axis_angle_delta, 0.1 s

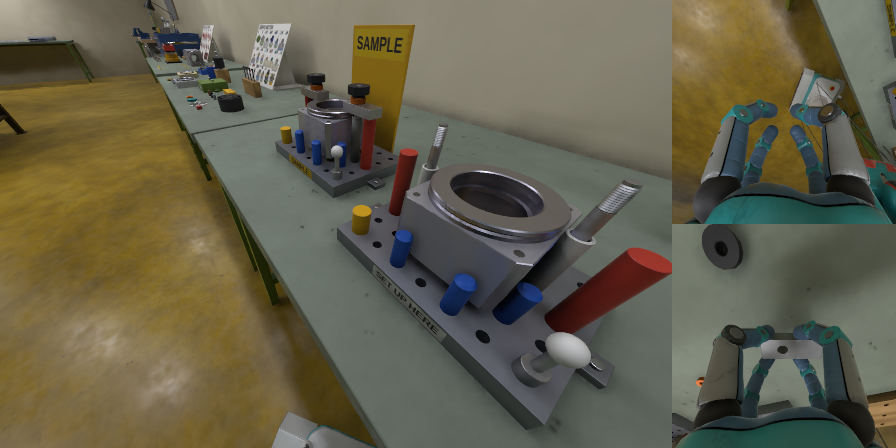R 469 -360 873, 0 0 -100, -97 22 0, 34, tips 0 -23 123, 23 0 123, 0 25 122, -24 0 123. L 313 444 1110, 0 0 -100, 88 -47 0, 24, tips 0 19 123, 19 0 123, 0 -19 123, -19 0 124. Base. Camera 157 26 1032, 71 23 -66, 31 -95 0

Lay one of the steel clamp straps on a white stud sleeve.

right position: -2.3 3.8 2.3; rotation: -0.01 0.01 1.00 3.1; gripper: 1.9; thumb: 0.0 1.7 -0.8; index: -2.4 0.0 -1.2; middle: 0.0 -2.2 -1.1; ring: 2.4 0.0 -1.2
left position: 0.0 0.0 0.0; gripper: 2.5; thumb: 0.0 0.0 0.0; index: 0.0 0.0 0.0; middle: 0.0 0.0 0.0; ring: 0.0 0.0 0.0
base: 0.0 0.0 0.0
